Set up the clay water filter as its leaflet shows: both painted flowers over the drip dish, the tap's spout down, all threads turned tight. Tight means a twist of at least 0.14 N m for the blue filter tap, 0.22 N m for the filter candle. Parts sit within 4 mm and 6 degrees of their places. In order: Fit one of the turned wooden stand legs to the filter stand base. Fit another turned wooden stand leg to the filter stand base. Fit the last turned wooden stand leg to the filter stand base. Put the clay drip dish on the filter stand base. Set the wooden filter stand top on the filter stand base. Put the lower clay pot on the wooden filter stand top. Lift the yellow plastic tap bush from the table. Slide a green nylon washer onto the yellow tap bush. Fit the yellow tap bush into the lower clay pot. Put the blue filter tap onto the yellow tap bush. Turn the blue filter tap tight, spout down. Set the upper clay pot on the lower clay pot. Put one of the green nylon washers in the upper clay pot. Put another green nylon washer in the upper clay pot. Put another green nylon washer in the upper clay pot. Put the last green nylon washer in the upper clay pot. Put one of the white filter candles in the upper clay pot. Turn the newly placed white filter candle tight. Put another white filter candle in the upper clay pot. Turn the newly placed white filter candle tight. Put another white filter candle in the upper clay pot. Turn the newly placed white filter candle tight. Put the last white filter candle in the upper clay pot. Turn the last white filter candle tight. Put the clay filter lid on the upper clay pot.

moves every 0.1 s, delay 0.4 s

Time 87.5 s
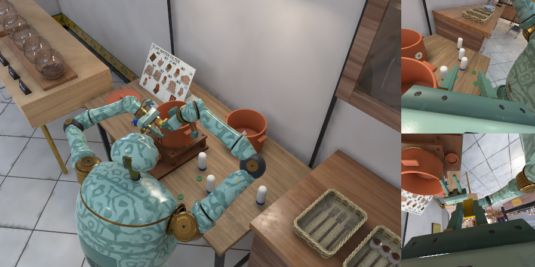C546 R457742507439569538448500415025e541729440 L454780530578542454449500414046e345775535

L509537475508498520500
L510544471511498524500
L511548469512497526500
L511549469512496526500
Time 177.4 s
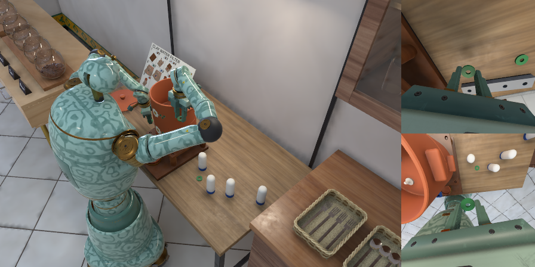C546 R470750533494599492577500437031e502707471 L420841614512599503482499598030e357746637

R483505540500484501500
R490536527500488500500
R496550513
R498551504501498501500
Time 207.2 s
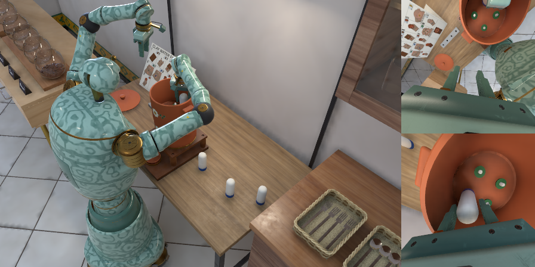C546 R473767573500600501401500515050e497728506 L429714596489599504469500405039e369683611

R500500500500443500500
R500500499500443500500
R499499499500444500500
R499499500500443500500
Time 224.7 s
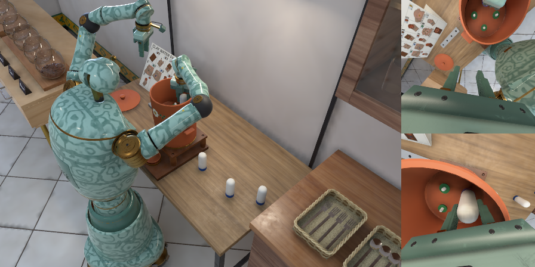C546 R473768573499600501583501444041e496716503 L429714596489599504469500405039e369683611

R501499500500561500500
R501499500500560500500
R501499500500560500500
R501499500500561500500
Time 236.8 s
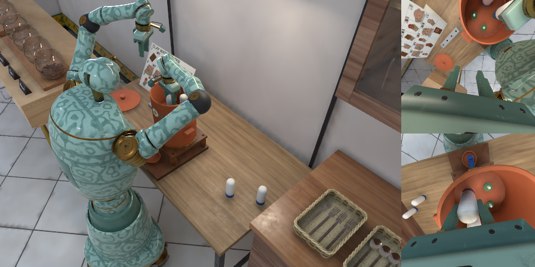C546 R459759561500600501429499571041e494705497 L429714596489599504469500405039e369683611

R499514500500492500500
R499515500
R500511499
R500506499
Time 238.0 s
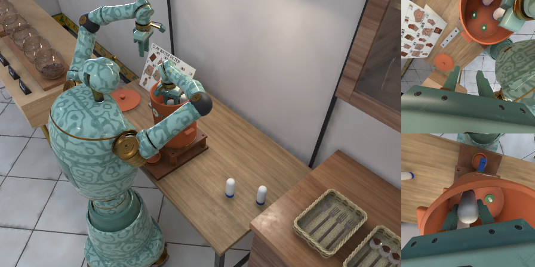C546 R459766561500600500414500551041e495708498 L429714596489599504469500405039e369683611

R499501500500558500500
R499501500500558500500
R499501500500558500500
R499501500500557500500
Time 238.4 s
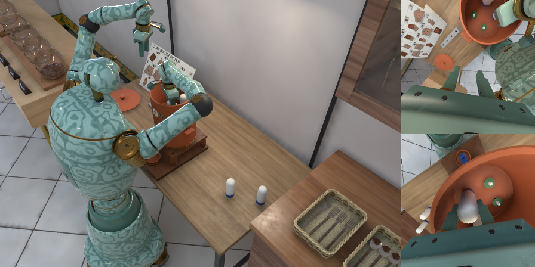C546 R459766561500600501478499598041e496711498 L429714596489599504469500405039e369683611

R499501500500557500500
R499501499500558500500
R499501499500558500500
R499501499500558500500
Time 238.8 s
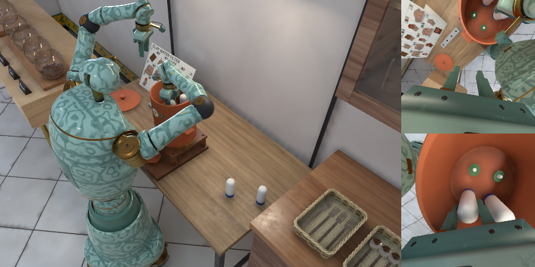C546 R459766561500600501557499582041e497714499 L429714596489599504469500405039e369683611

R499501499500557500500
R499501500500558500500
R499501500500558500500
R499501499500557500500
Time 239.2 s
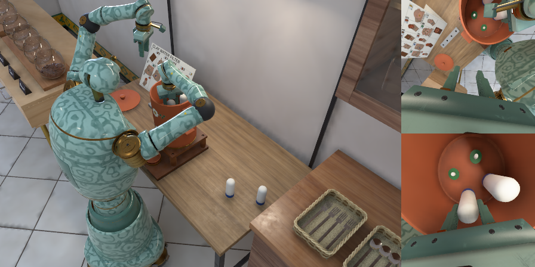C546 R459766561500600501599500513041e498716499 L429714596489599504469500405039e369683611

R498501500500557500500
R498501500500558500500e502515504
R498501500500557500500
R498501500500558500500
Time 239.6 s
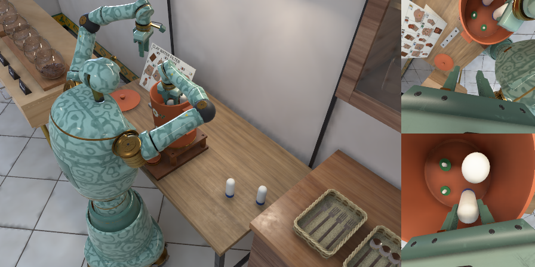C546 R459767561500600501576501435041e499720500 L429714596489599504469500405039e369684611

R498501500500557500500
R498500500500557500500
R498500500500558500500
R498500500501557500500
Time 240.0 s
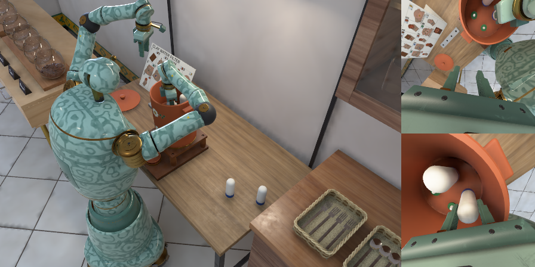C546 R459767561500600501503501400041e499725501 L430714596489599504469500405039e369683611

R498500501501558500500
R498500501501557500500
R498500501501554500500
R498500501501535500500
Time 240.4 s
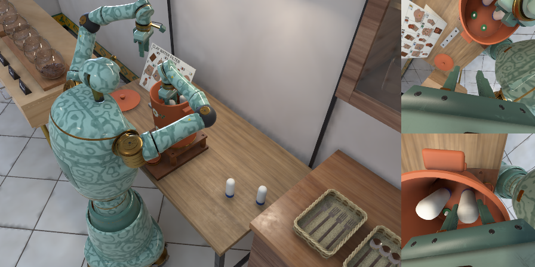C546 R459767561500600500429500430041e499729503 L430714596489599504469500405039e369683611

hold
hold
hold
R499501501501500500510
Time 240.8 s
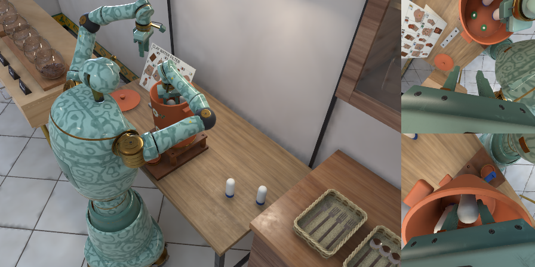C546 R459767561500600500400500493041e499734504 L430714596489599504469500405039e369683611

R499501501501500500509
hold
hold
R499499499500488500500
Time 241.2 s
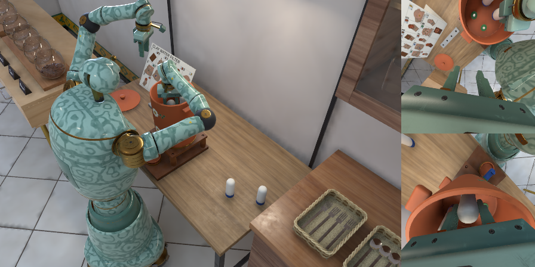C546 R459767561500600500400500494051e499734504 L429714596489599504469500405039e369683611

R499499499500466500500e500495499
R500499500500450500500
R500499500500445500500
R500499499500443500500
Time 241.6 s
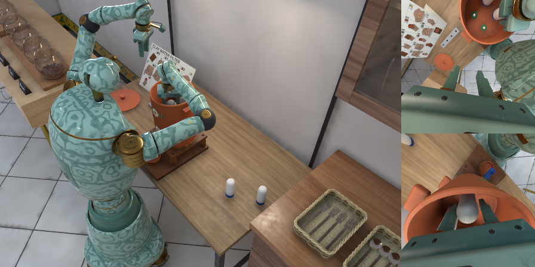C546 R459767561500600501401500488050e499734504 L429714596489599504469500405039e369683611

R500500499500443500500
R500500499500444500500
R500499500500444500500
R500499500500443500500
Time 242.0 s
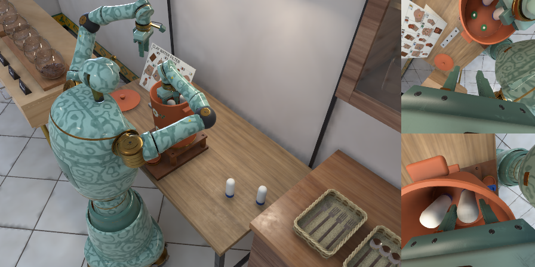C546 R459767561500600501437500422050e499729503 L429714596489599504469500405039e369683611

R499499499500443500500
R499499499500444500500
R500499499500444500500
R500499500500444500500e499493498
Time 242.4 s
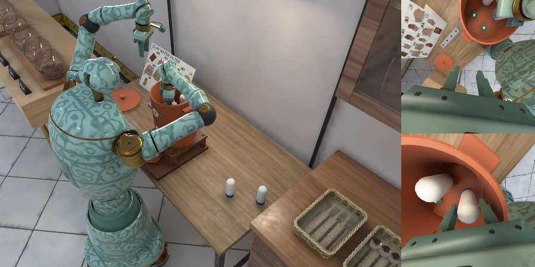C546 R459767561500600500516501401050e499723501 L429714596489599504469500405039e369683611

R500499500500444500500
R500500499500444500500
R500499499500444500500
R499499499500443500500
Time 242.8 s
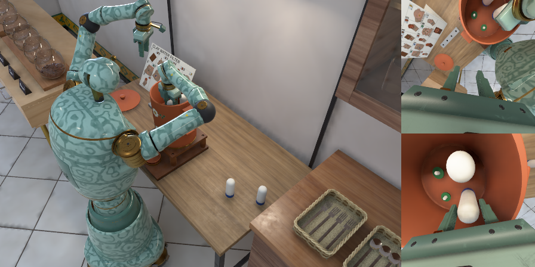C546 R459767561500600501583500445050e498719500 L429714596489599504469500405039e369683611

R499499500500444501500
R500500500500443501500
R500500500500443500500
R500499499500444500500
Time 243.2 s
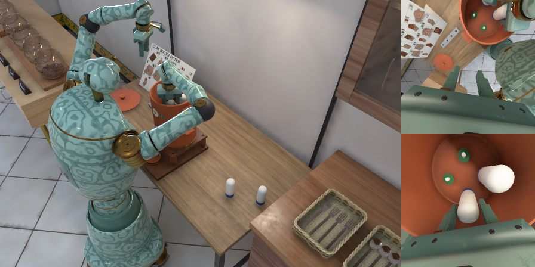C546 R459767561500600501597499524050e498715499 L429714596489599504469500405039e369683611

R499499499500444500500
R500499500500444500500
R500499500500443500500
R500499500500456500500
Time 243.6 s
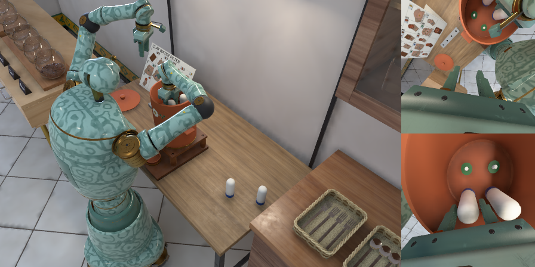C546 R459767561500600501547500588050e497712498 L429714596489599504469500405039e369683611

R500500499500479500500
R500500499500494500500
hold
hold
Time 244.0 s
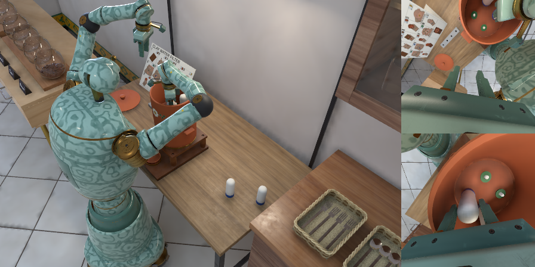C546 R459767561500600501473499596050e496710498 L429714596489599504469500405039e369683611

R499499500500501500488
hold
hold
R499499499500500500494
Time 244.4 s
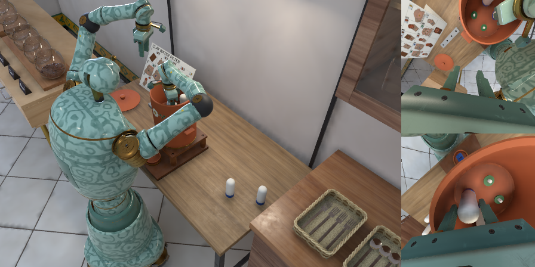C546 R459767561500600501468499595050e496710498 L429714596489599504469500405039e369683611

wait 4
R499499500500512500500
R499499500500534500500
R499500499500551500500e503509502
R499500499500556500500
